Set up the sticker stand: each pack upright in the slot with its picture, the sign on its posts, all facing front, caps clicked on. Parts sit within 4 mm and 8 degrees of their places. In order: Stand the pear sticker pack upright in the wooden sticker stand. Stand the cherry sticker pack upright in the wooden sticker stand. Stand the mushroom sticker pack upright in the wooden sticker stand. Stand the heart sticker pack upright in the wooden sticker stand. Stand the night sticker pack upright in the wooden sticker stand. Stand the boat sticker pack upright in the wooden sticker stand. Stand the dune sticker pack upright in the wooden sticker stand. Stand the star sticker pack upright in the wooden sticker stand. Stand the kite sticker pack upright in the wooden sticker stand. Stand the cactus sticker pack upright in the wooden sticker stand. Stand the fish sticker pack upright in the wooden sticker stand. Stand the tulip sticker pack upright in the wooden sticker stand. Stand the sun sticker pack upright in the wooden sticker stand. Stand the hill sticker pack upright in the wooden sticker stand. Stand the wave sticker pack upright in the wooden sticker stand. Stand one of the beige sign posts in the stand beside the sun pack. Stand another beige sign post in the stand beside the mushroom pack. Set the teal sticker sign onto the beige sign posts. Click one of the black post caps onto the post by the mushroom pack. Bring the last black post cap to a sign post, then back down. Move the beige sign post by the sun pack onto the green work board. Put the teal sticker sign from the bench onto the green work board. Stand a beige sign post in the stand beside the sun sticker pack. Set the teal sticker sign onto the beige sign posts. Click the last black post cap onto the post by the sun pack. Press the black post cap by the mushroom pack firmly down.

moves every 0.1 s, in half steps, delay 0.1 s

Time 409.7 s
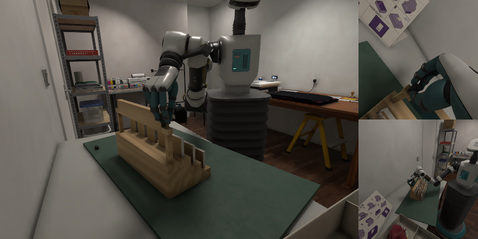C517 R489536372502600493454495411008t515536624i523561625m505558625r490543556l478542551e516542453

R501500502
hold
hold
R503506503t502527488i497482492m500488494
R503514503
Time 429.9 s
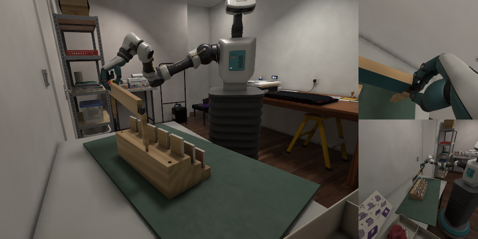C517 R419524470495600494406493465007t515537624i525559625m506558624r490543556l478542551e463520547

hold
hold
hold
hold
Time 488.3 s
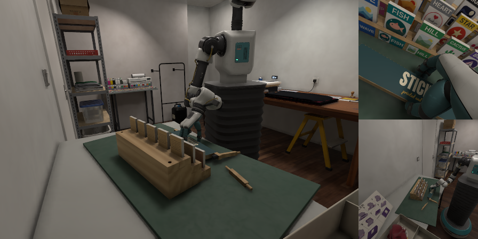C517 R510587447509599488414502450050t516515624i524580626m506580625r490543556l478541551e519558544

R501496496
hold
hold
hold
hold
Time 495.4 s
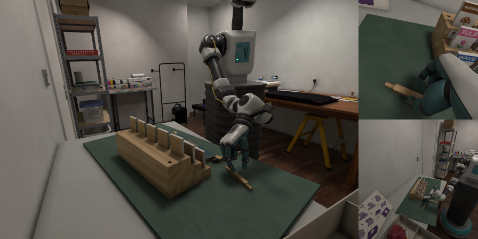C517 R543585386512593465406500466015t515526625i515568625m506544574r490540566l478539560e557544493

R501526502
R501526502
R502522500
R502514500
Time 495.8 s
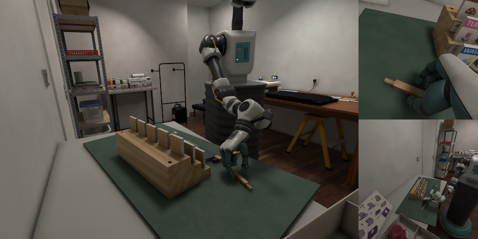C517 R543591386512593465406500467015t515526625i515568625m506544574r490540566l478539560e556544492

R501508502
hold
hold
hold
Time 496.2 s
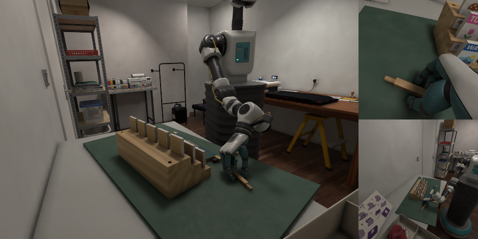C517 R543591386512593464406500467015t515526625i515568625m506544574r490540566l478539560e556544492

Rt500506500i500495500
R501496502502502500500
Rt500506500
R502496500504500501500t500505500i501495500
Rt500505500i501495500
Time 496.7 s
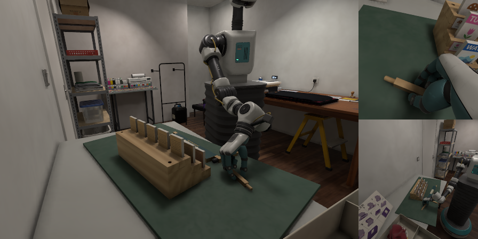C517 R543591386512593466405500468007t515532625i515562625m506544574r490540566l478539560e557544492

Rt500505500i501495500
R500496502502500500500t500502499i500498499
Rt500508497i501493497m500500499r500500499l501500499
R502490500502500500500t501515495i502487495m500500497r500500497l501500497
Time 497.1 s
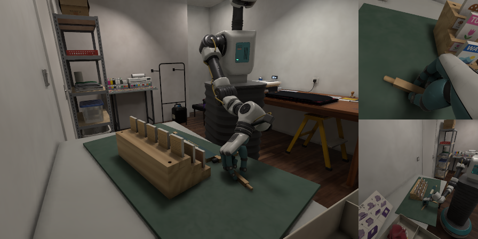C517 R543591386512594467405500468004t515533625i516560625m506544574r490540566l479539559e557543491

R501482502t501513496i502489497
R497466505501500502500t501507498i501493498m500500497r500500497l501500497
R486454513m500500497r500500497l501500498
R467438525505496503500m500500497l501500498
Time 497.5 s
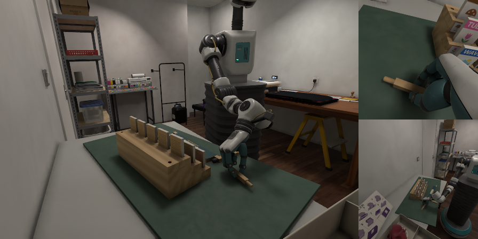C517 R542587387511594468405500468003t515534624i516560625m507544570r490540562l479539556e556543491

R447428538507494504500m500500497r500500497l500500498
R425416551507490506500
R411410558506488508500t501510497i501492497m500500497r500501497l500501498
R396410558504488509500t501511497i501490497m500500497l500501498
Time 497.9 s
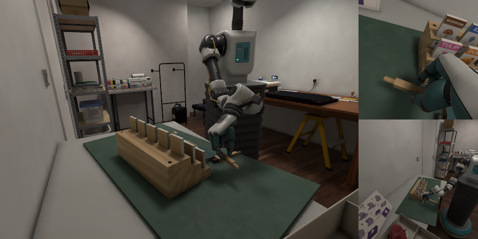C517 R529572395509596473407498462003t515534624i516559625m507544567r490540559l479539553e548548496

R387412554503488513500t501513496i502488496m500500497
R380418550504488516500t501514495i502487495m500500497r499501499l500501499
R378424547508490517500t501512496i502488496m500501498l500501499
R377436551521490516500t501510497i501490497m500501498r500501499
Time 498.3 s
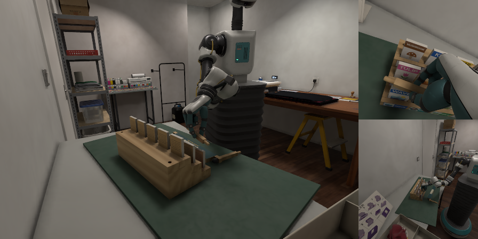C517 R506557405502597476411491455002t515534624i516559625m507544563r490541557l478541552e526549500

R376444557533488515500t501512496i502488496r500501499l500501499
R380450564548486514500t501510497i502490497
R384450567555482512500t501512496i502488496r500501499
R388444566557478513500t501514495i502486495
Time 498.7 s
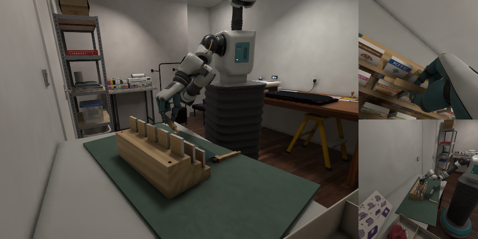C517 R482548417494600503417497445003t515535624i516560625m507545562r490542556l478542551e503539501

R385438561554476514500t502512496i502488496
R380440556547478518500t501514496i502486495
R376454549540484523500t501512497i502488496
R372484548533492531500t501513496i502486495
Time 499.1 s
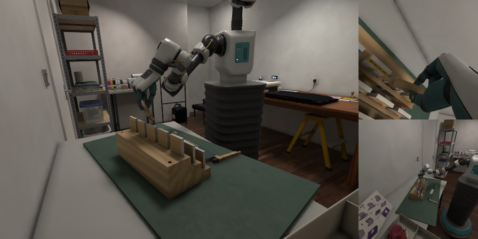C517 R457537429480592533425508434003t515535624i516559625m507545562r490543556l478542551e487525502

R378514547530500537500t502515494i503485494
R399540548527504538500t502516494i503484494
R425552545524504535500
R452554533518504525500
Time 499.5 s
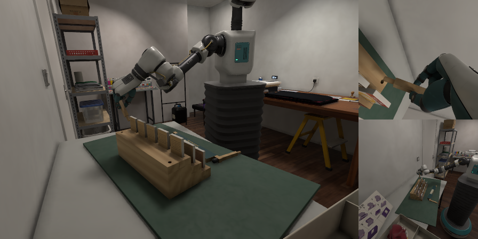C517 R436542438462578550423503436003t515535624i516559625m507545562r490543556l478542551e483524507

R474548522513502516500
R491530510t501511497i501489497
R499516504t501507498i500494498
Rm500500501
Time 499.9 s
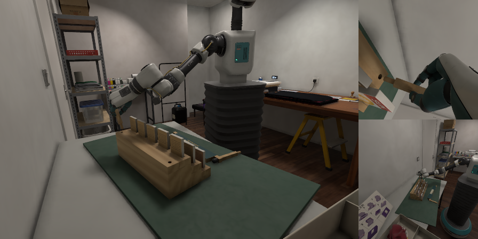C517 R432549441457572554422501437003t515534624i516560625m507545562r490543556l478542551e485528508

R503500503t501507498i501493498
Rr500500501
hold
hold
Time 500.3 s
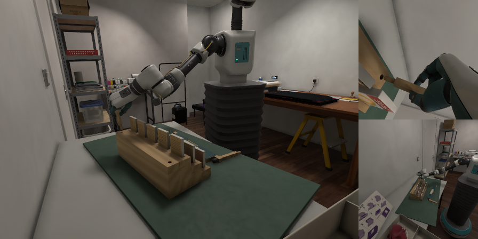C517 R432550441457572554422501437003t516535624i516560625m507545563r490543557l478542551e485528509

hold
hold
R504496499
hold
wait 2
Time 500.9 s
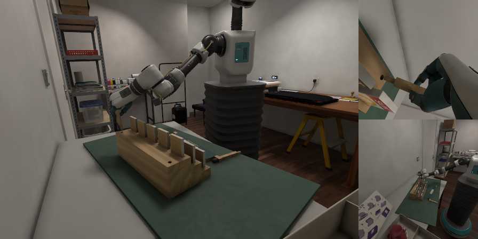C517 R432550441457572554422501437003t516535624i516560625m507545563r490543557l478542551e485528508

R503504503497498503500
R503508503497496505500
R503510505
R501506502
R501504504500500502500
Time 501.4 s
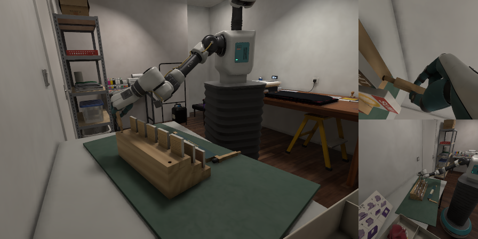C517 R432552441454572552424498436003t516535624i516560625m507545563r490543557l478542551e485529510

R499502506
R498500508
R499498506501500502500
R502500499509500506500
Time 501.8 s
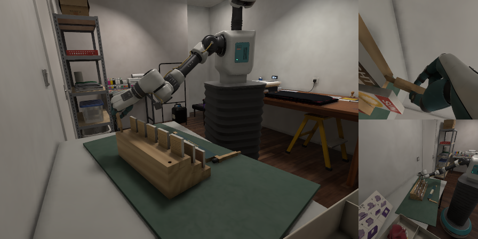C517 R432553442454572552424498436003t516535624i516560625m507545563r490543557l478542551e484529512

R510502492515500512500
R514500485515500512500
R519500482512500509500
R517498482507498506500
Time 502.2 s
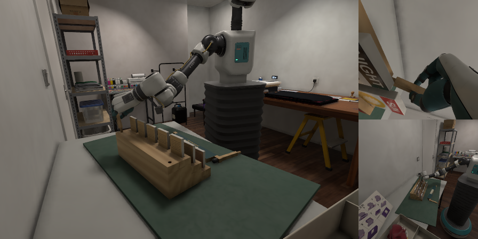C517 R433553440449563559424498436003t516535624i516560625m507545563r490543557l478542551e492533505

R519500482
R514502487502500500500
R511502490
R508502494
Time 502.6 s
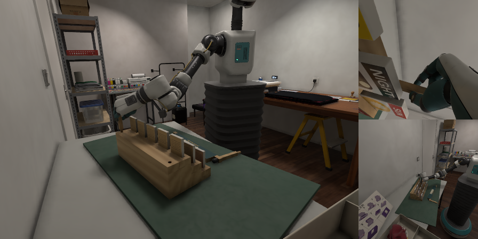C517 R435554437448561560424499435003t516535624i516560625m507545563r490543557l478542551e496534501

Rt500506498i501491497l501500501
hold
hold
hold
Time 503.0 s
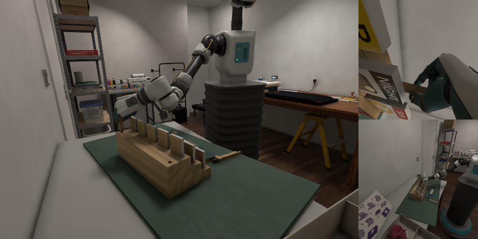C517 R436554436448561560424499435004t515534624i516559625m507545563r490543557l479542552e497534501

R501502502500498500500
R503508503
R503510503
R503508503
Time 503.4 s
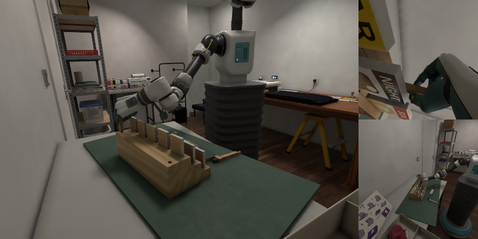C517 R436556437448561559424499435004t515534624i516559625m507545563r490543557l479542552e497535501

hold
R501500502
hold
hold
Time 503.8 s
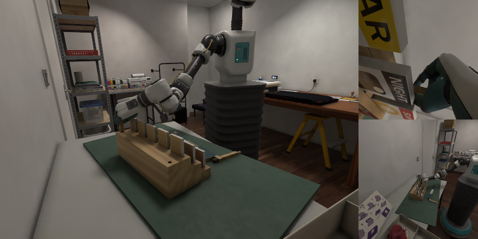C517 R436557437448561559424499435004t515534624i516559625m507545563r490543557l479542552e497535501

R501496502498498500500t501504499i501496499
R501496502499498498500t501500500i500499500
R501496502497500497500t500498500i500502500
R504494501t500496500i500504500
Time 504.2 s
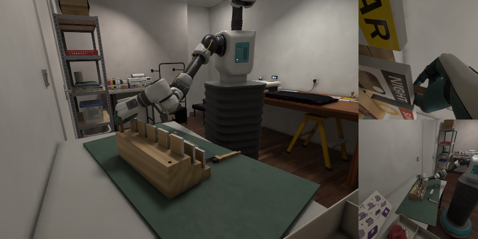C517 R436557437448562558425499434005t516533624i516560625m507545563r490543557l479542552e496535502

R505488497t500492500i500508500m500500502r500499502l500499501
R510480494m500501504r500498503l500498503
R518462486m500500505r500497504l500499502
R524448477m499500506r500499506l500499505
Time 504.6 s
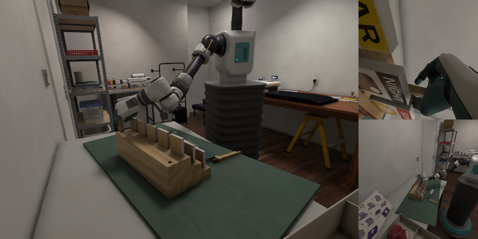C517 R437555436449563558424499434016t515526624i516568625m507545566r490541559l478540553e497534500

R528442472501500502500m499499505
R524450477503500503500m500500503l500499504
R516468487i499500500m500500502r500500502
Rm500500502
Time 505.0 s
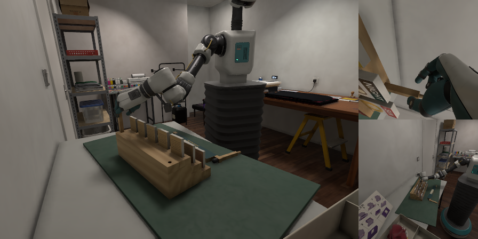C517 R442545431448562559425499434017t515525624i515569626m506545572r490540565l478539558e501532494

Rl501500501
hold
R501496502m500499501
R506494501500498498500t500488500i500512500
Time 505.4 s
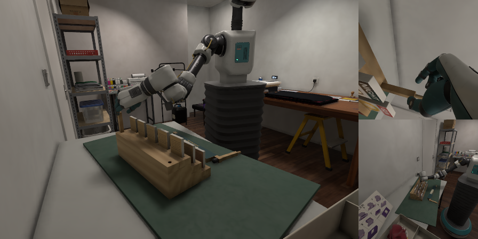C517 R442545431448562559425499434017t515525624i515569626m506544573r490540566l479539559e501532494

R510494501503492495500t500481500i500519500
R520492503509482488500
R532488504518472480500
R547484504522460472500
